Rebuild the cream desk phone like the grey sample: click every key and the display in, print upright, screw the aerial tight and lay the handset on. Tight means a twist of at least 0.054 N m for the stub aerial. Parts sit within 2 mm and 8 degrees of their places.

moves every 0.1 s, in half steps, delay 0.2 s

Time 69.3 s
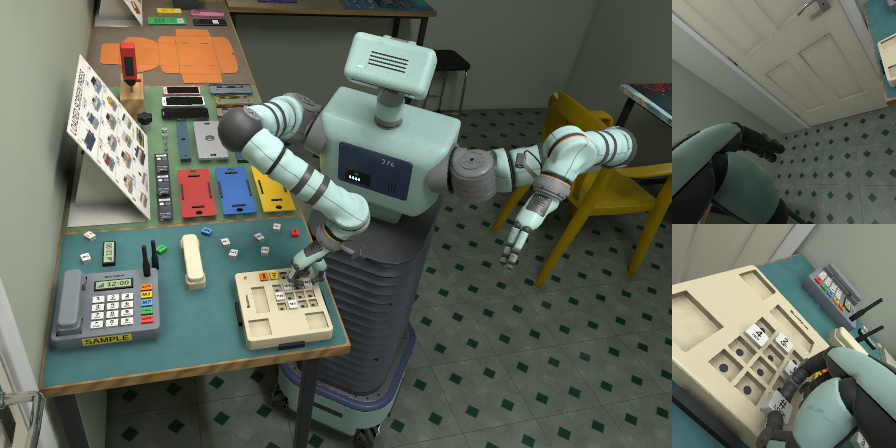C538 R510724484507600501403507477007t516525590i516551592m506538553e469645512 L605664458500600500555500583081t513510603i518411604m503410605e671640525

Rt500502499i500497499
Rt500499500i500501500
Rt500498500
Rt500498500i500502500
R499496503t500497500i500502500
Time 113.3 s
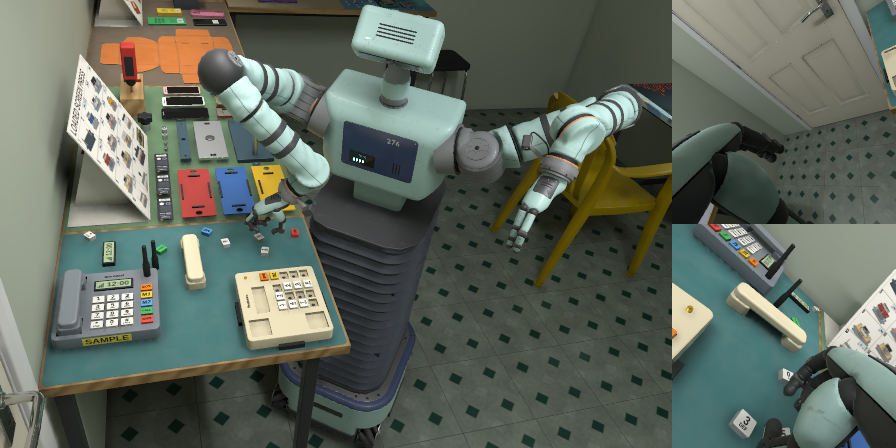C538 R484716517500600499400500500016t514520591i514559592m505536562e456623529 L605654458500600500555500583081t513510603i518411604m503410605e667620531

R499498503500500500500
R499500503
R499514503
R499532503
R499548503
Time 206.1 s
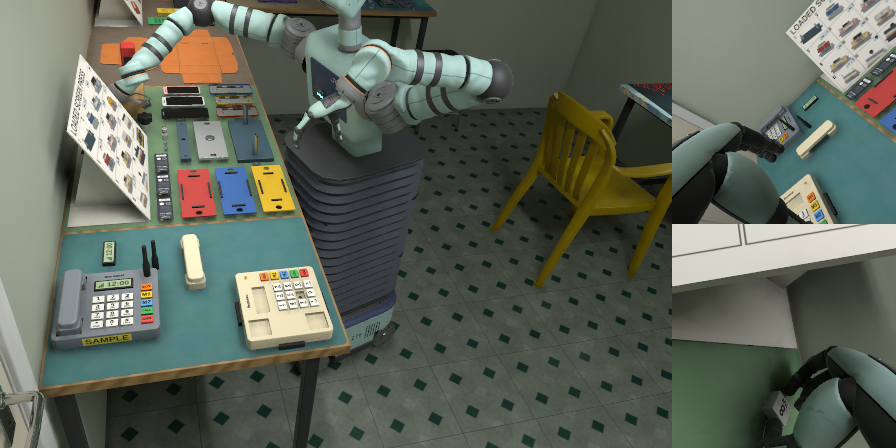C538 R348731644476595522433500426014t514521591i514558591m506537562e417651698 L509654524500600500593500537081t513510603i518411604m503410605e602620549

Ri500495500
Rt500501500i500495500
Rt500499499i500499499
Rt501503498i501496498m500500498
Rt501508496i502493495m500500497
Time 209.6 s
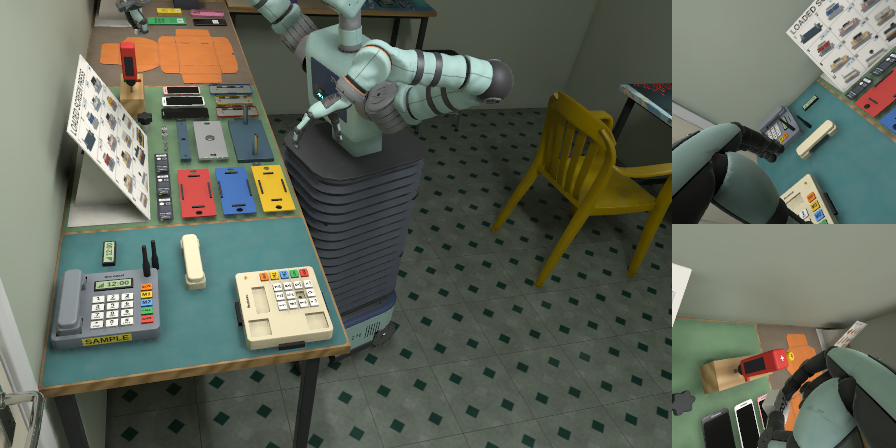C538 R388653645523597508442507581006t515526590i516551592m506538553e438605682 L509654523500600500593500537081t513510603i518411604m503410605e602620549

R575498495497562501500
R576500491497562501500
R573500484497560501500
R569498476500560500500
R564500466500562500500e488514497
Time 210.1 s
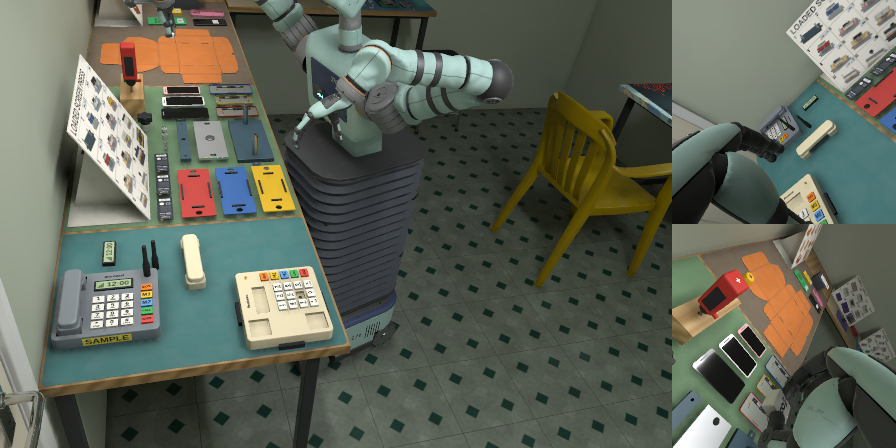C538 R409653642521597492496509599006t515526590i516551592m506538553e440603685 L509654523500600500593500537081t513510603i518411604m503410605e602620549

R554500452499562502500e485518487
R544500442499562502500e478526478
R530506434499562502500e469540472
R521518430499562502500e465548469
R515536435498562503500
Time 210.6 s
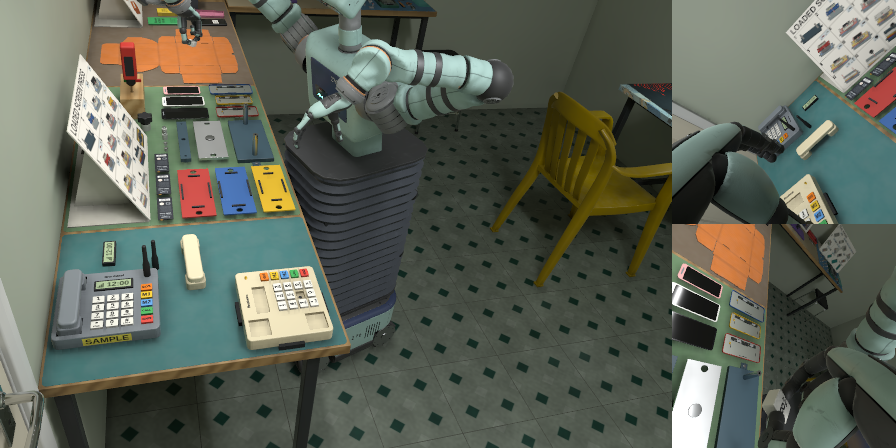C538 R422652631512598482546510588006t515526590i516551592m506538553e436607683 L509654523500600500593500537081t513510603i518411604m503410605e602620548

R512554446498562503500
R511568459499562502500
R507578471499562502500
R505586482499562502500
R505594489501562503500
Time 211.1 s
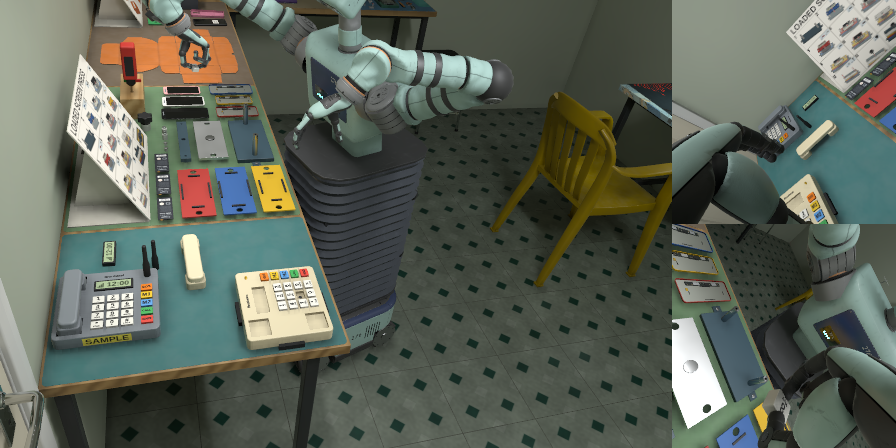C538 R426665614497598480586512549006t515526590i516551592m506538553e427621679 L509654523500600500593500537081t513510603i518411604m503410605e602620549

R504600493501562503500
R502604497501562503500
R503598499501556503500
R502588501500546500500
R502568501500532500500
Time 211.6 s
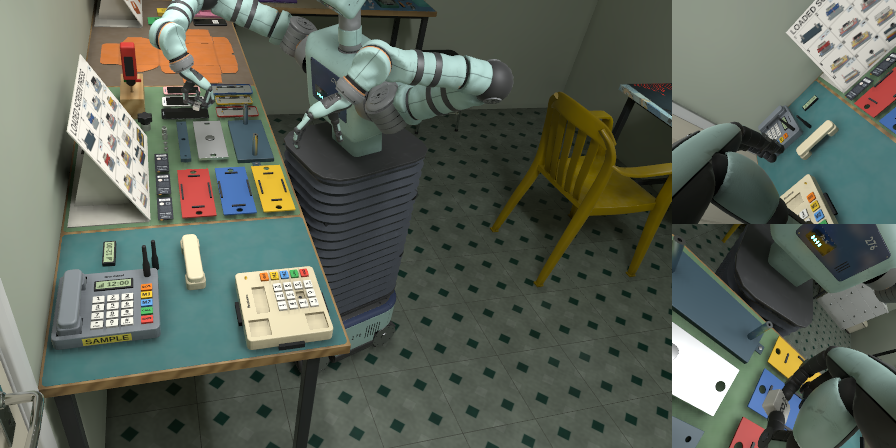C538 R427691611484598488599515494006t515526590i516551592m506538553e420635686 L509654523500600500593500537081t513510603i518411604m503410605e602620549

R502546501499522502500
R502524501
R501506503
hold
hold
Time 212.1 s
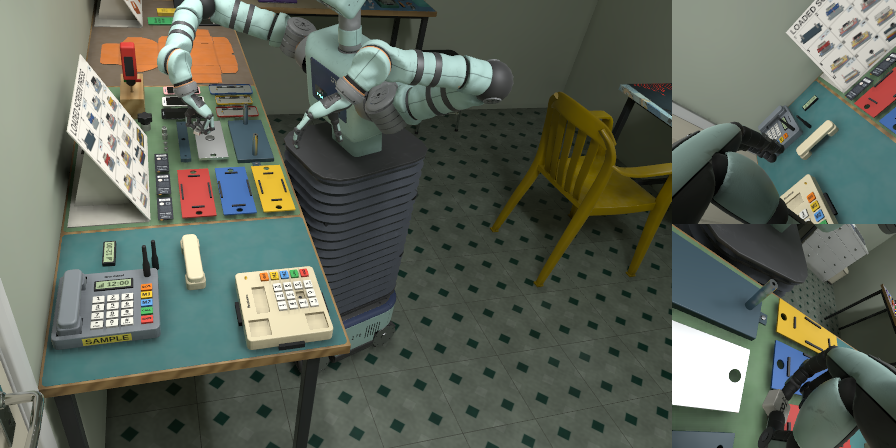C538 R427708610480598493593516467006t515526590i516551592m506538553e418642688 L509654523500600500593500537081t513510603i518411604m503410605e602620549

B500501501
B502506510
B504517525
B507529541
B509537554
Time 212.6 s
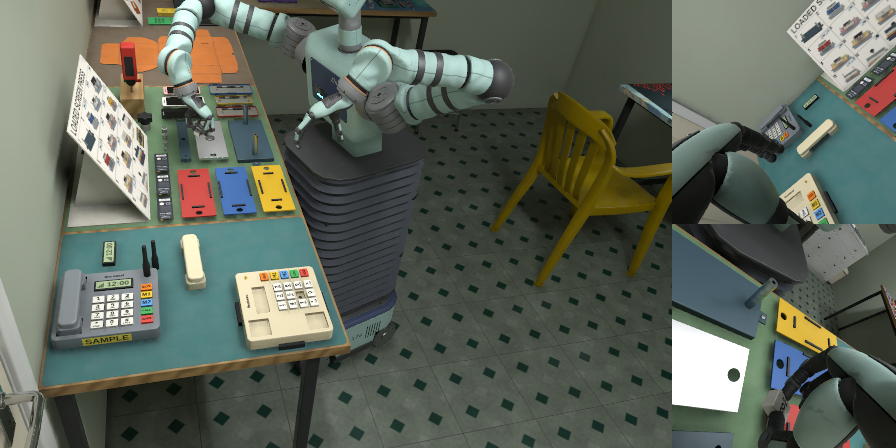C538 R427708609481598492594516469006t515526590i516551592m506538553e417642686 L511653523500600499593500538081t513510603i518411604m503410605e604620548

Rt501508497i501490494 B509542561
B509542561
R503494508500502500500 B508537554
R500496511 B506529543
B504519527
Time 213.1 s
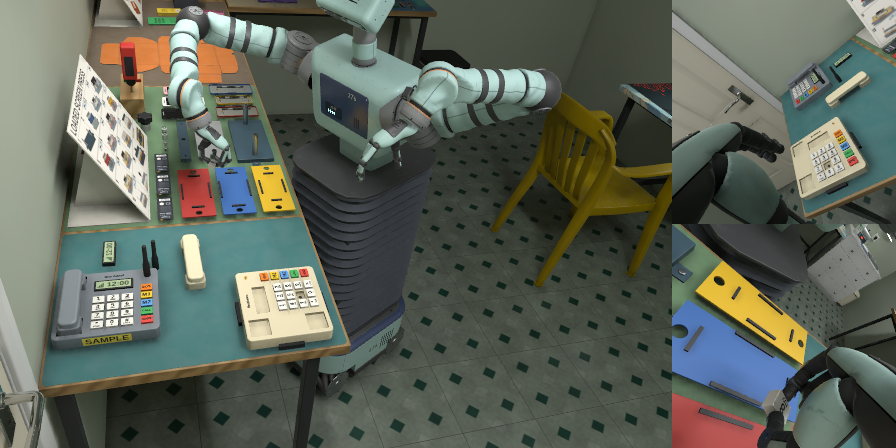C538 R447708566482598489598516488007t515525590i515551592m506538553e421642642 L546655499500600500583500556081t513510603i518411604m503410605e631620544

B503508512
B508506514
B517511529
B526518544
B533524555
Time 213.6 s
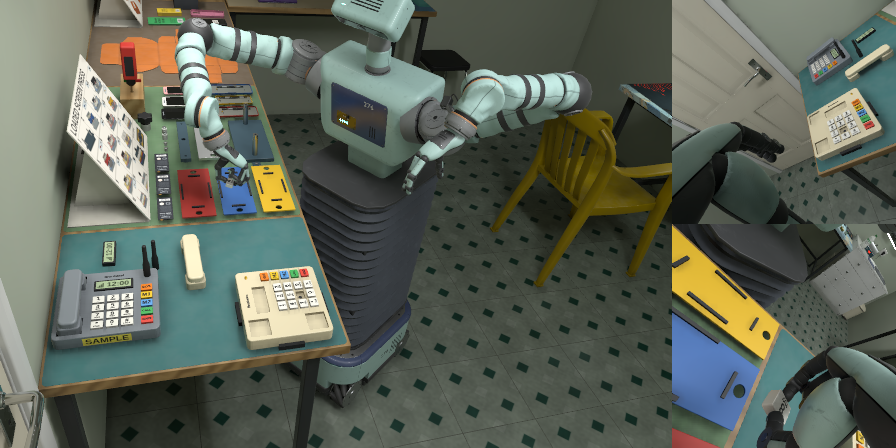C538 R459707547484598486599516499007t516525590i515551592m506538553e425642613 L565653492500600499576501565081t513510603i518411604m503410605e646620544

B535527561
B534526560
B530522552
B522516539
B512508522
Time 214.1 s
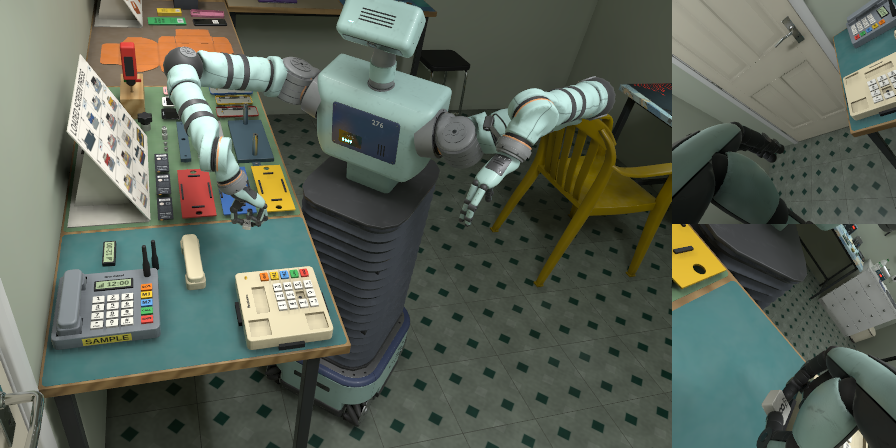C538 R478708504487598485597516520007t516525591i515551592m506538553e430642563 L594655472500600500560500580081t513510603i518411604m503410605e661620544

hold
hold
hold
hold
hold
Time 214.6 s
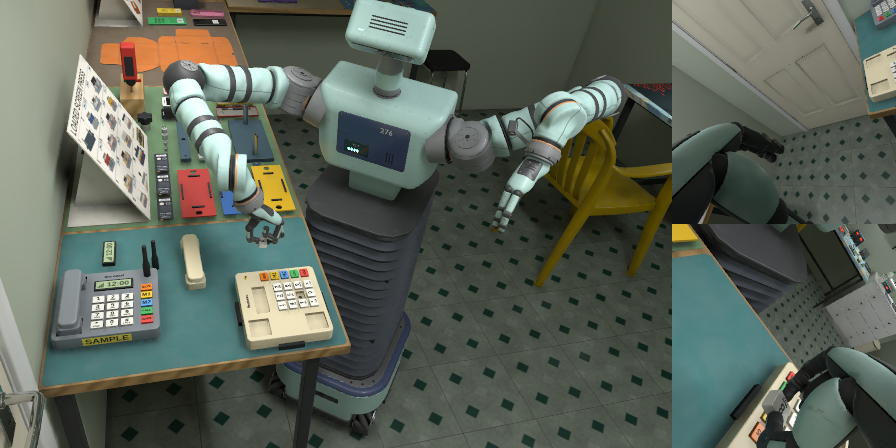C538 R484708496488598483595516525007t516525591i515551592m506538553e432642555 L601654471500600499556500583081t513510603i518411604m503410605e664620545

hold
hold
hold
R510496494
R527498476
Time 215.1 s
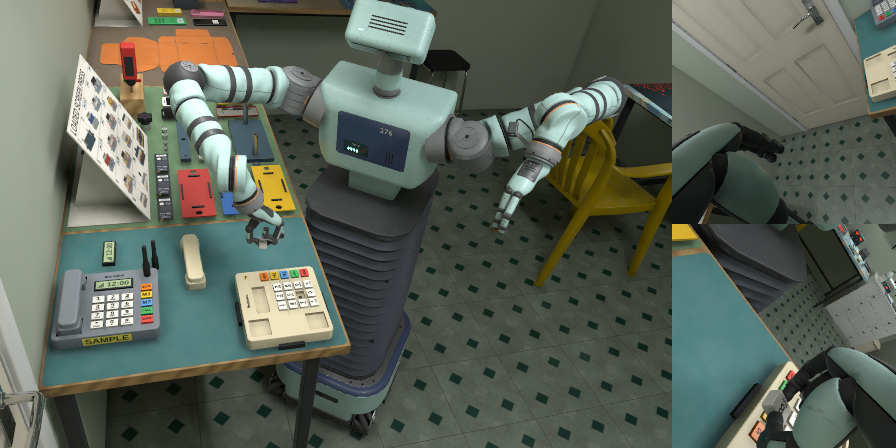C538 R484708495488598484595516525007t516525591i515551592m506538553e432642555 L601654470500600500556500583081t513510603i518411604m503410605e664620544

R547500460
R561504448
R569512441
R570520438
R558532451
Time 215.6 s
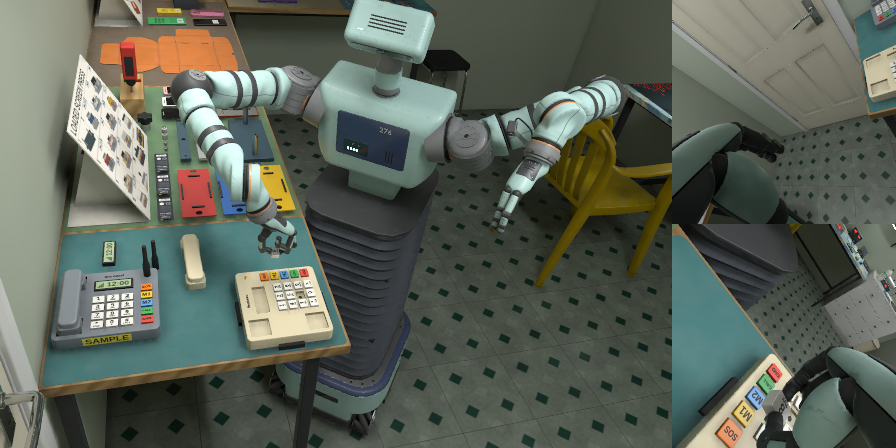C538 R493709487488598484595516525007t516525591i515551592m506538553e440644545 L601654471500600500556500583081t513510603i518411604m503410605e664620544

R541540467
R519536484
R505526496
R501516502497500499500
R500506504497500499500
